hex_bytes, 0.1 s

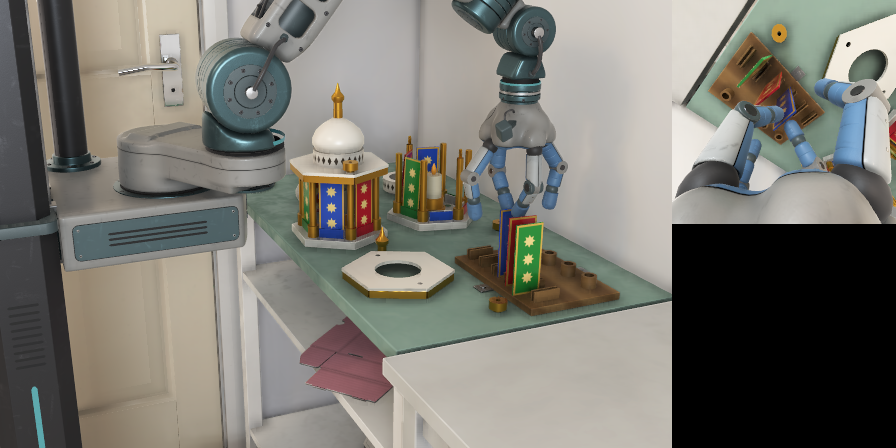R 264 416 1292, 0 100 0, -38 0 92, 8, tips 0 -14 158, 64 0 158, 0 13 157, -64 0 157. Base. Camera 1304, 0 33 95, 100 1 0

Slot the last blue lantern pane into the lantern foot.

8007FF815800800800F31800800800800800800800800800800800800800800800
